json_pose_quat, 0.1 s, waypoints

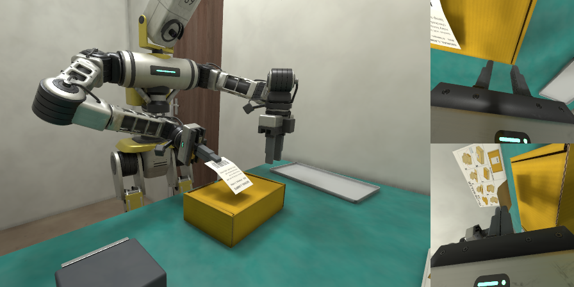R 462 -27 958, 94 21 -28, -29 -2 -96, 0. L 533 123 961, 0 0 -100, -18 98 0, 35. Base. Camera 906 -374 1129, -77 60 -22, 61 79 3
{"right": {"position": [0.462, -0.027, 0.958], "rotation": [0.474, -0.614, 0.514, -0.366], "gripper": 0.000}, "left": {"position": [0.533, 0.123, 0.961], "rotation": [0.001, 0.090, -0.996, -0.001], "gripper": 0.035}, "base": [0.000, 0.000, 0.000]}

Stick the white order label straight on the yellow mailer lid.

{"right": {"position": [0.456, 0.020, 0.931], "rotation": [0.459, -0.619, 0.517, -0.373]}, "left": {"position": [0.542, 0.060, 0.947]}}
